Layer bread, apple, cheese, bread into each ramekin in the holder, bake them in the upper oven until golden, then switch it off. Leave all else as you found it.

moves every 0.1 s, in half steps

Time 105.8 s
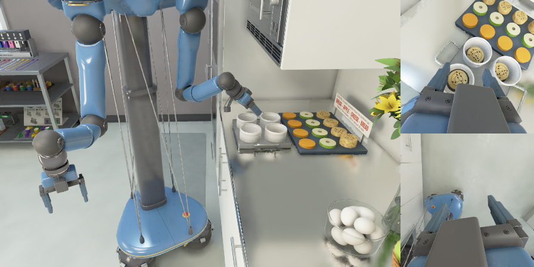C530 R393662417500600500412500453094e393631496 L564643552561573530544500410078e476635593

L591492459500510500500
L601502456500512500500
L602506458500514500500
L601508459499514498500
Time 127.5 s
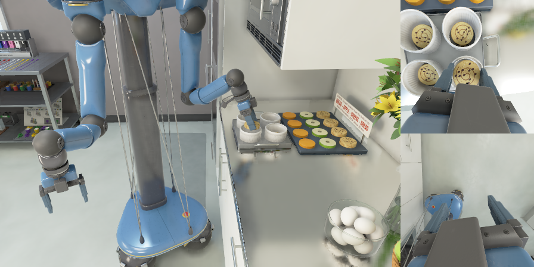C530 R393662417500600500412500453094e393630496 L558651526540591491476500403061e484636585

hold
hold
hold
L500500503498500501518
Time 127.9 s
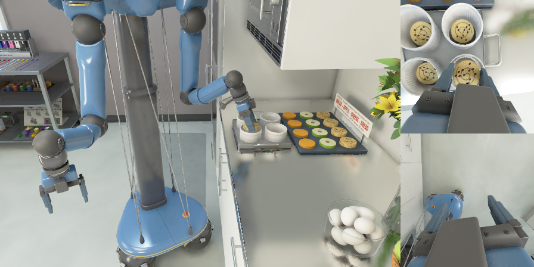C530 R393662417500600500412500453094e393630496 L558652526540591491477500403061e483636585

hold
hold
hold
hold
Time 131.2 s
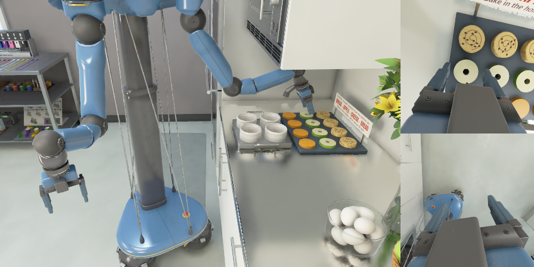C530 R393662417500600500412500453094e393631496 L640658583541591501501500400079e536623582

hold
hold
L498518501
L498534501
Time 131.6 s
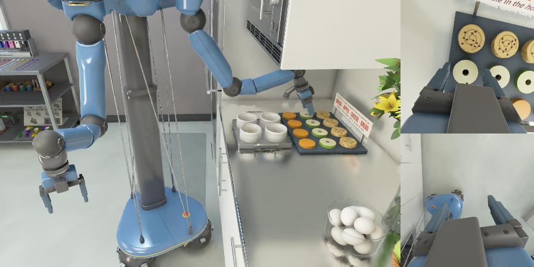C530 R393662417500600500412500453094e393630496 L640661583541591501501500400079e536623582

L498536501
L498528501
L497518503
hold
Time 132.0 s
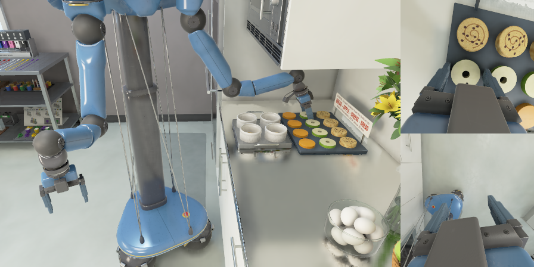C530 R393662417500600500412500453094e393631496 L640666583541591501501500400079e535624582

hold
L500500503500498500486
L500500503
hold
hold
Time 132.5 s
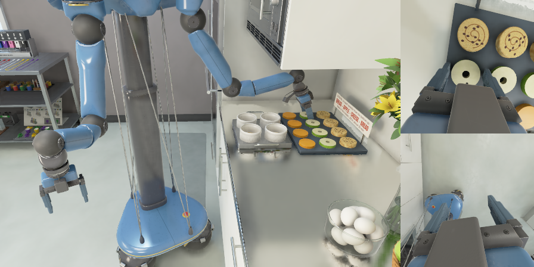C530 R393662417500600500412500453094e393631496 L640665583541591501502500400079e535624582

hold
hold
L497498503500500500496
L496482501
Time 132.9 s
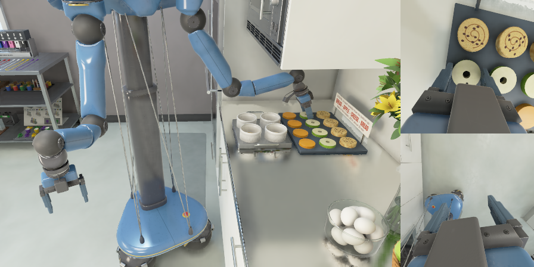C530 R393662417500600500412500453094e393631496 L640665583541591501502500400067e535624582

L489464496
L471458487
L452462480
L435466471
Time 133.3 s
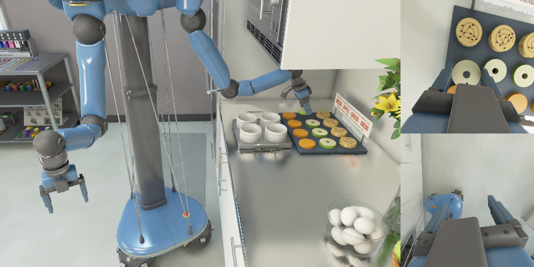C530 R393662417500600500412500453094e393631496 L634657580541591501502500400067e532626581

L422468465
L412472459
L408476457
L405482454
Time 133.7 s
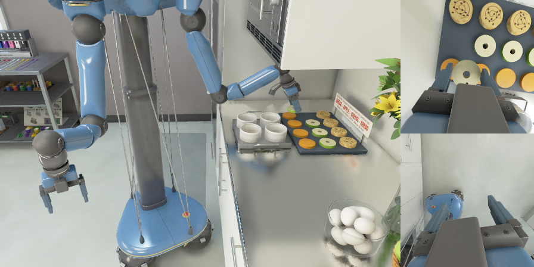C530 R393662417500600500411500453094e393631496 L616650571541591501502501400067e518632578

L405486454
L408492457
L413496460
L422504465
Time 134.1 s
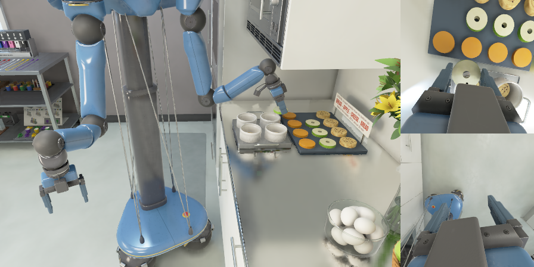C530 R393662417500600500412500453094e393631496 L599647562541591501502501400067e504635576

L436512472
L456520481
L474526490
L487520497
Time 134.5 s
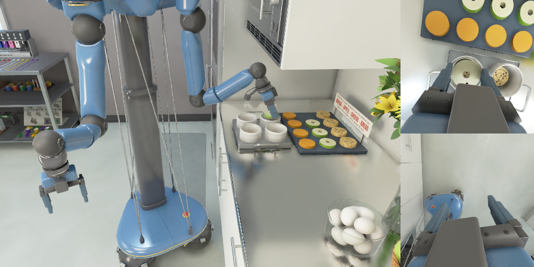C530 R393662417500600500412500453094e393631496 L586651555541591501502501400067e494637578

L496508501
hold
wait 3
L499502506
hold
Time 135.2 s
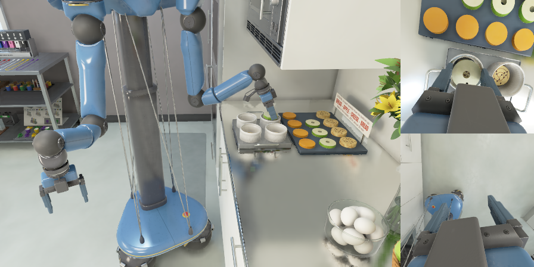C530 R393662417500600500412500453094e393630496 L586652555541591501502500400067e493637578

hold
hold
L498500504500500500511
hold
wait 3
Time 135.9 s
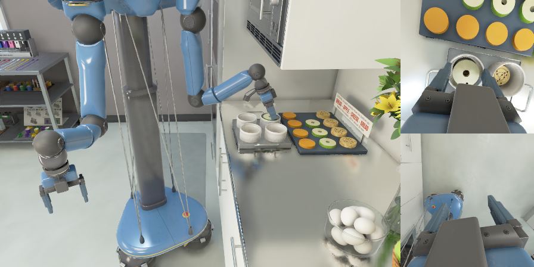C530 R393662417500600500412500453094e393630496 L586651555541591501502501400078e493637578

hold
L501498504
L504490505
L517484504
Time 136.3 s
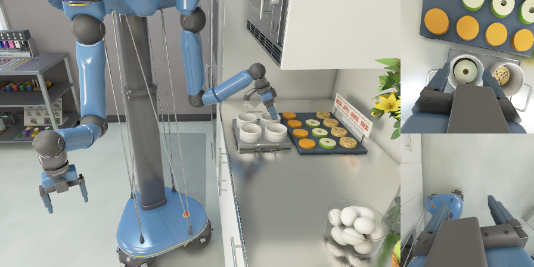C530 R393662417500600500412500453094e393631496 L586650556541591501502501400078e494637578

L539486507
L564494509
L581500511
L591506510
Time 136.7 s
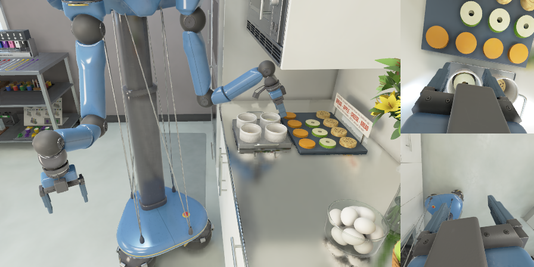C530 R393662417500600500412500453094e393631496 L596648557541591501502500400078e506635575

L597512511
L600518511
L600522511
L595524512499502498500
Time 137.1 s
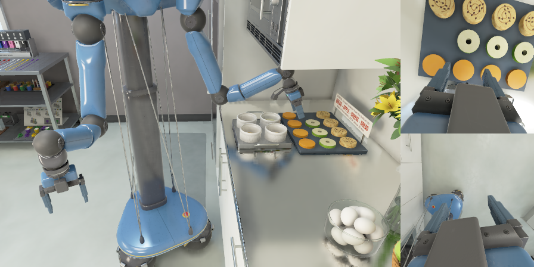C530 R393662417500600500412500453094e393631496 L621652559540592501502501400078e523630574

L589526510
L576526508
L560524507
L538516505
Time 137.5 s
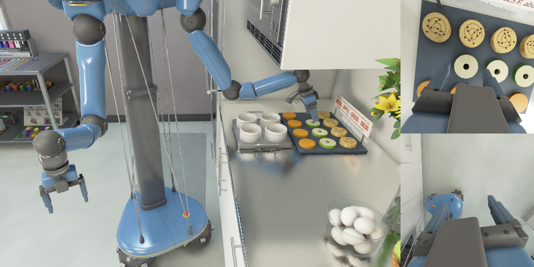C530 R393662417500600500412500453094e393631496 L638657560540591500501500400078e536623573

L515508503
hold
hold
hold
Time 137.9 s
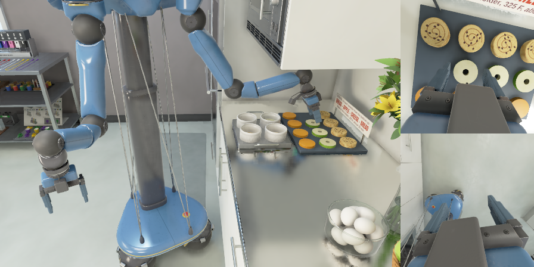C530 R393662417500600500412500453094e393631496 L640658560541591500501500400078e537623573

hold
L500518503
L500532503
L497536503
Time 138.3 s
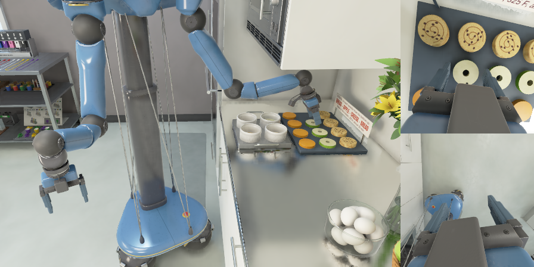C530 R393662417500600500412500453094e393631496 L641661560541591500501500400078e537623573

L497528503
L497516503
L497506503
hold
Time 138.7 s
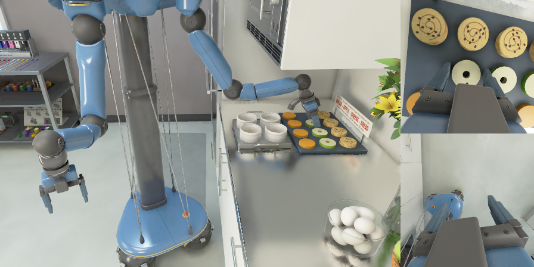C530 R393662417500600500412500453094e393631496 L640665560541591500501500400078e536623573

L497502503500500500486
hold
L500500503
L500500503
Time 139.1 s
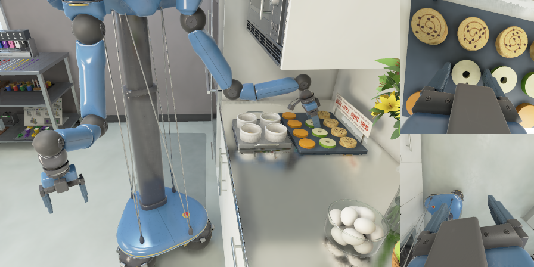C530 R393662417500600500412500453094e393631496 L640665560541591500501500400075e536623573

hold
hold
L497498503
L496482501500498500496
L489464496
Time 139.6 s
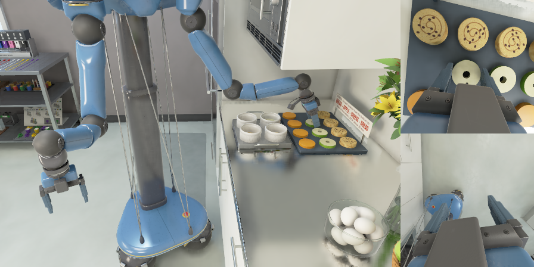C530 R393662417500600500412500453094e393631496 L640664560541591501501500400067e536623573

L470458486
L450460474
L434464464
L423466457
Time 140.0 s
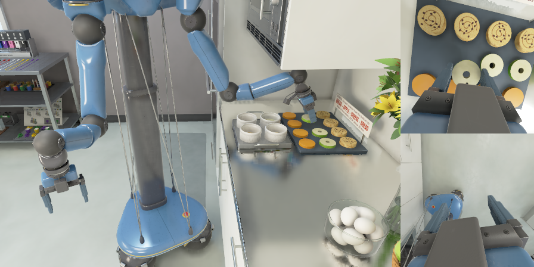C530 R393662417500600500412500453094e393631496 L631655554541591501502500400067e530627572

L414472452
L407476447
L404480446
L404484446
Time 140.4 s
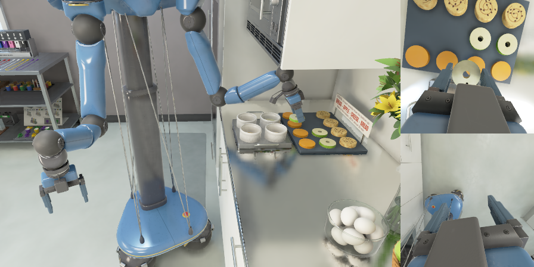C530 R393662417500600500411500453094e393631496 L611649543541591501502500400067e518631569

L407492447
L413498450
L425504456
L437510461
